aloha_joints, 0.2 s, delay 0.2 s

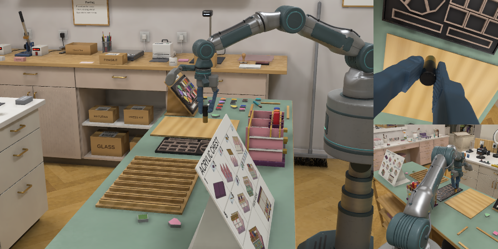R joints -35 59 53 0 67 117, 637 420 978, 1 0 -100, 99 14 1, 20. Torso joints 235. Base. Camera 72 2250 1522, 31 -90 -30, -95 -33 -1
[-0.608, 1.036, 0.918, -0.003, 1.177, 2.044, 0.22, 0.235, 0.000, 0.000, 0.000]

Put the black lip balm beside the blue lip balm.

[-0.696, 0.815, 1.207, -0.004, 1.115, 2.133, 0.17, 0.235, 0.000, 0.000, 0.000]
